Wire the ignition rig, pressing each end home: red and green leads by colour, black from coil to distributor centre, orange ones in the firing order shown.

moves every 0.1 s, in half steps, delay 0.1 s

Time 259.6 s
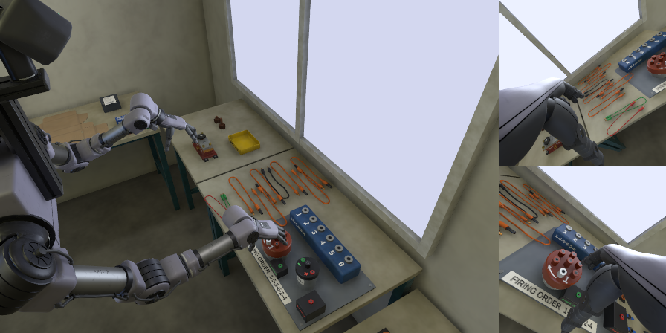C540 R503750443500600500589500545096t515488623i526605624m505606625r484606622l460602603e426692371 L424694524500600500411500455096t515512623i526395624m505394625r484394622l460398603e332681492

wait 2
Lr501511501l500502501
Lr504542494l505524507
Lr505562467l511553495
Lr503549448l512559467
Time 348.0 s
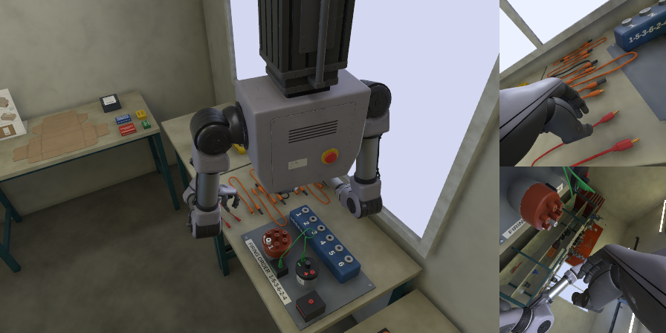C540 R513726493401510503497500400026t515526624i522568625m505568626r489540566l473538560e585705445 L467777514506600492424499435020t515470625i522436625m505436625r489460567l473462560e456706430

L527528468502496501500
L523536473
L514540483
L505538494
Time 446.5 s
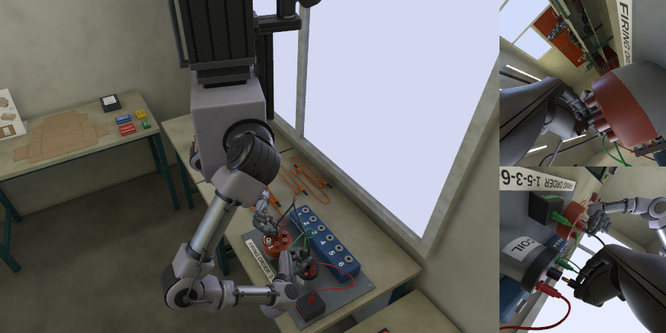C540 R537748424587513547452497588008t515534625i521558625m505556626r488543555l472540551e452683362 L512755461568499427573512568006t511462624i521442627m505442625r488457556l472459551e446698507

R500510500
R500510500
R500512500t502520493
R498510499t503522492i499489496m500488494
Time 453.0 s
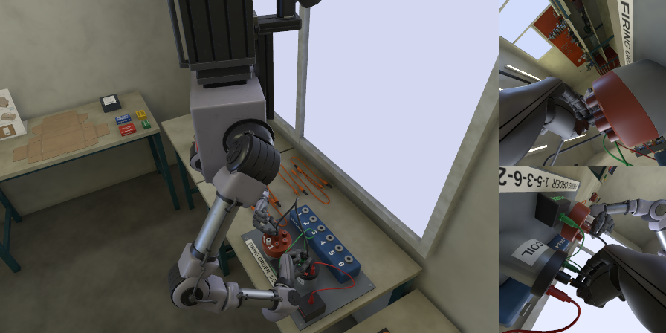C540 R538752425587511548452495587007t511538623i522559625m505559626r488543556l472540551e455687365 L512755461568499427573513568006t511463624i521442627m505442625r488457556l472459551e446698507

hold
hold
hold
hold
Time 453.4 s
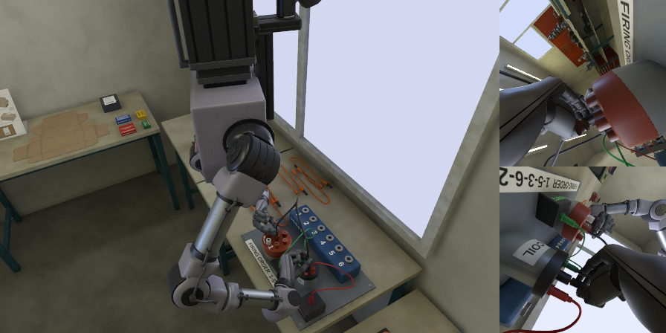C540 R538753424587511548452495588007t512537623i522560626m505558626r488543556l472540551e455687365 L513755461568499427573513568006t511463624i521442627m505442625r488457556l472459551e446698507

R498518493
R497520495
R497522495
R497524495
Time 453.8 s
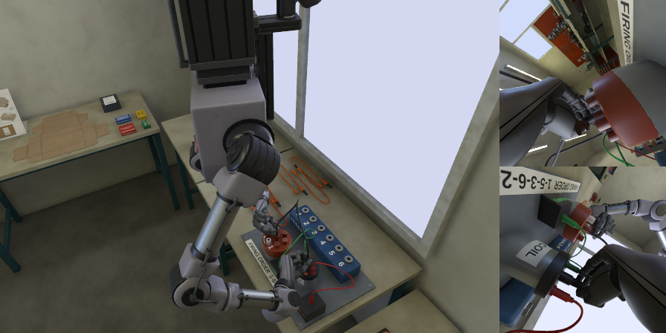C540 R538753424587511548452495588007t512537623i522559625m505558626r488543556l472540551e455687365 L513755461568499427573513568006t511463624i521442627m505442625r488457556l472459551e446698507

hold
hold
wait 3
R497512497496500502500i498475489m500476486 Lt508463481i498525489
R498502499500500500500t507530485i499483493m500484491r500499503l500499502 L500502500t506474489i499517493m500511494r500501503l500501502
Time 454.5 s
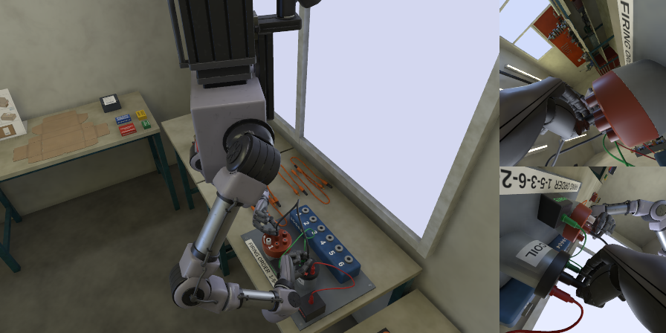C540 R538753424587511548452495588007t512537623i522559625m505558626r488543556l472540551e455687365 L513755461568499427573513568006t511463624i521442627m505442625r488457556l472459551e446698507

R499500502t504507497i500498498m500499497r500499505l501498506 Lt504495498i500500498m500499499r500503506l501503505
Rt503491501i501507500m500508500r500498509l500499506 Lt504509500i501489499m500491500r500503507l500501506
R493500496t502490501i501508500m500509500r500498507l500500506 L493502505t504511501i501491499m500491501r500502507l500501505
R484500491t502489501i501507500m500509500l500499504 L487500512t503511500i501493499m500492500r500500505l500501504
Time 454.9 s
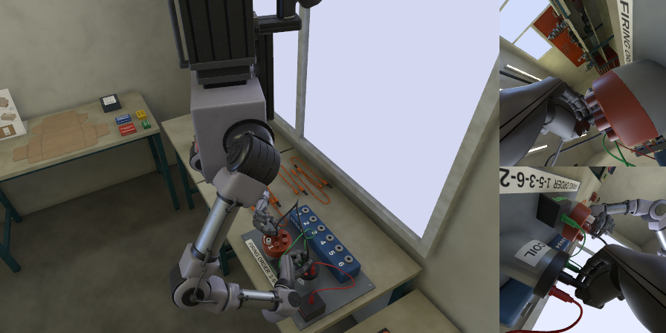C540 R538753425587511548452495587011t514535623i522562625m505560625r488541561l473538556e455687365 L513755461568499427573513568011t513465624i522439626m505439625r489460561l473462555e446698507

R472494484t500495500i500503500m500503500 L478494523t500505500i500499499m500497500
R466492481t500499500i500500501r500500501 L474490530t499500500i500501500m500501500r500499501
R469492484502498501500t500499500i500501500m500501500 L475490523498494509500
R482494490503496503500 L483492514494488519500
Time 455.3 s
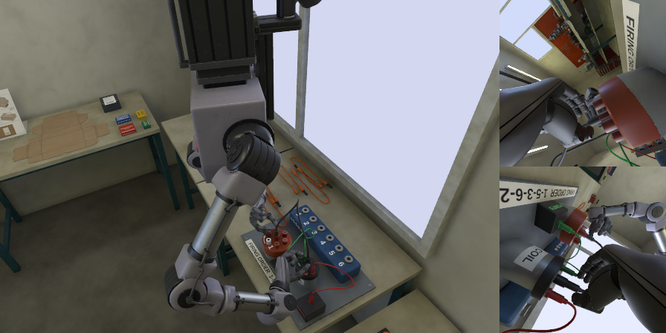C540 R533752422587511548452495587027t515526624i522568626m505568625r489540566l473537560e453684362 L509754465568499427573512568027t515474624i522433625m505432625r489460566l473463559e443696510

R487496491505494504500 L488492508491482526500t500499500
R487496491506492505500 L488492511490480531500
R482498490506492505500 L490492515490478531500
R484498491506494505500 L495492522491478532500
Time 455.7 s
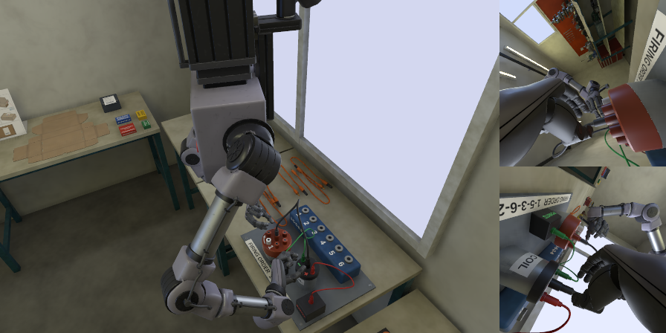C540 R530751420585512552449491585029t515525624i522569625m505569625r489540566l473537560e453682359 L506752467575508434562527574024t515473624i522433625m505434625r489460566l473463559e437693509

R478500495506494505500 L502494528490476533500
R474500499506492505500 L510494538491478532500
R466502505508492507500 L521496547491476532500
R461504511508494507500 L528496553491476532500
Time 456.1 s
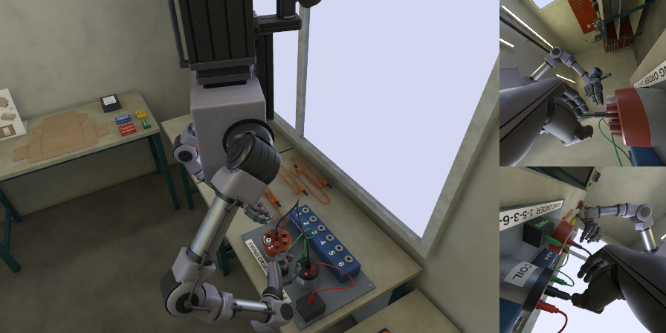C540 R526750419582512556446486583029t515525624i522569625m505569625r489540566l473537560e453681357 L506751472581520444544543579024t515473624i522433625m505434625r489460566l473463559e432689510

R456506518508494507500 L528498553490476531500
R453506521508494507500 L528498550490476531500
R451506524506494508500 L529498546490476531500
R445508527506494508500 L529498546490476531500
